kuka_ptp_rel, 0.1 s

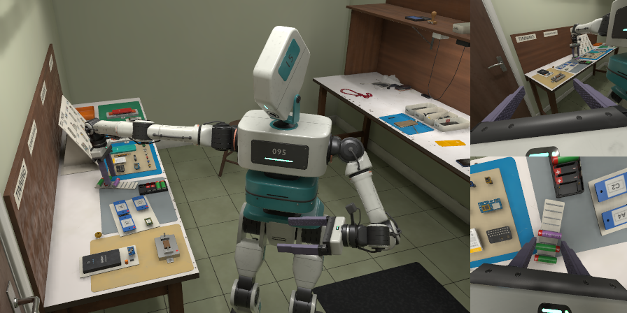R joints 106 77 98 36 64 86 147, 9 -796 43, -2 14 -99, 98 22 1, 64. L joints 34 29 -8 99 110 -89 127, 446 84 234, -6 -97 -22, -100 7 -3, 128. Torso joints 335. Base. Camera 1460 212 1035, -85 -24 -47, -27 96 -1

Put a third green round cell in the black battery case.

R: PTP_REL {A1 2.01, A2 -3.44, A3 -3.29, A4 7.22, A5 2.12, A6 -1.10, A7 -10.31}
R: GRIP(52.9)
L: PTP_REL {A1 -0.01, A2 0.01, A3 0.00, A4 0.10, A5 -0.01, A6 0.03, A7 0.06}
